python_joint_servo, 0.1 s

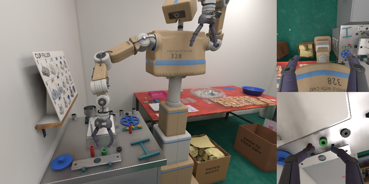R joints 29 67 -59 71 -49 -13 18, 312 -575 931, 14 -7 -99, 43 90 0, 44, tips 0 -31 146, 0 30 146. L joints 160 -13 -118 81 -44 73 -70, 283 -16 1440, 0 0 -100, 0 -100 0, 126, tips 0 75 146, 0 -74 147. Torso joints 740. Base. Camera 941 -549 1409, -92 24 -30, 25 97 0
right.servo_j([0.505, 1.177, -1.026, 1.236, -0.852, -0.227, 0.310])
right.gripper.move(0.044)
right.move_thumb(0.000, -0.031, 0.146)
right.move_index(0.000, 0.030, 0.146)
left.servo_j([2.795, -0.230, -2.053, 1.422, -0.771, 1.278, -1.229])
left.gripper.move(0.126)
left.move_thumb(0.000, 0.075, 0.146)
left.move_index(0.000, -0.074, 0.147)
torso.move(0.740)
base.move(0.000, 0.000, 0.000)

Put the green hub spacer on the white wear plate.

right.servo_j([0.501, 1.156, -1.032, 1.204, -0.834, -0.223, 0.293])
right.move_index(0.000, 0.030, 0.147)
